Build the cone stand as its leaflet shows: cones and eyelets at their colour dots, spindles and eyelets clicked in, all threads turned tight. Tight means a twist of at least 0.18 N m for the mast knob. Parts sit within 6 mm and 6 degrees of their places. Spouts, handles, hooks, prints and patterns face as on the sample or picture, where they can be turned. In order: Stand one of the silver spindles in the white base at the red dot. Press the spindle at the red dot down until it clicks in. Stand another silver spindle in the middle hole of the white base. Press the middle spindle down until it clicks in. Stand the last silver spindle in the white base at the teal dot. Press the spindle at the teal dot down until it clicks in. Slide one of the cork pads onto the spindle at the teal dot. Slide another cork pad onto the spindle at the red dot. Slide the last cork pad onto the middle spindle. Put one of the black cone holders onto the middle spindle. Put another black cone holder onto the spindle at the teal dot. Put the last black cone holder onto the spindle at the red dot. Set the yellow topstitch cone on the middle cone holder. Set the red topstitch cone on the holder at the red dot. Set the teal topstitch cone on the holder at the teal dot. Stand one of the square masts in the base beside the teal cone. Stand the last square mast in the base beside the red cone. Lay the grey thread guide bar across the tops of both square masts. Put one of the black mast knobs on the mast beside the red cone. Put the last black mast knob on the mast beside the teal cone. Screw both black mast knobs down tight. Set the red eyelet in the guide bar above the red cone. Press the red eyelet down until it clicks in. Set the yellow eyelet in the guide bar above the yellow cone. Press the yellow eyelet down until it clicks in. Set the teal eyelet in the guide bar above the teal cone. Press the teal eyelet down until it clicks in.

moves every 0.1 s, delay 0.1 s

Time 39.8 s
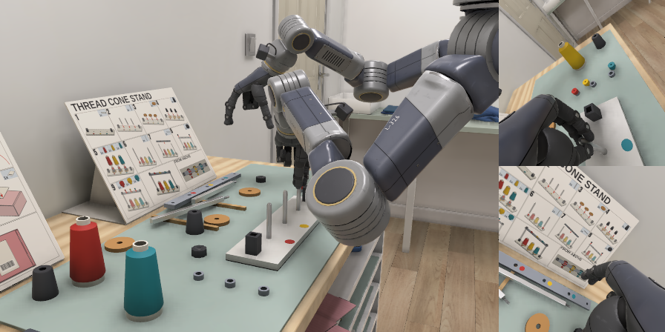C515 R502545533500600500416500554096t515488623i523606624m506606625r490540566l479539560e585523561 L529571492500600502479502402000t515461625i524447625m507446626r490459559l479460554e534551397

L501501500t500498500i500501500m500501500
L501503500t500501500i500499500m500499500
Lt500502499i500498499m500498499
L501500499t500503499i500497499m500497499
Lt500505500i500496500m500496500
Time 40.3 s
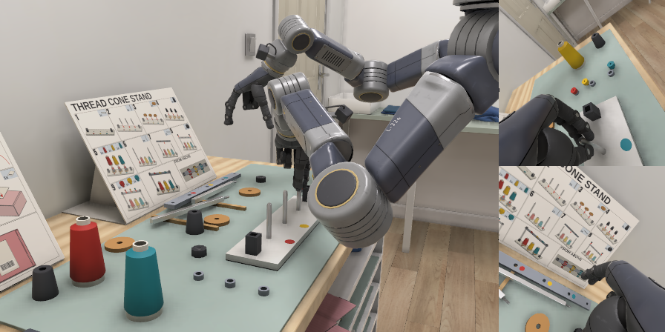C515 R502545533500600500416500554096t515488623i523606624m506606625r490540566l479539560e585523561 L529572492500600502479502402002t515462625i525446625m507445626r490459559l479460554e535552397

Lt500508500i500491500m500491500r500500502l500500502
Lt500506500m500493500r500502503l500501504
Li499495500m500496500r500502503
Lt500501500r500501503l501501503
L501498500l500500502
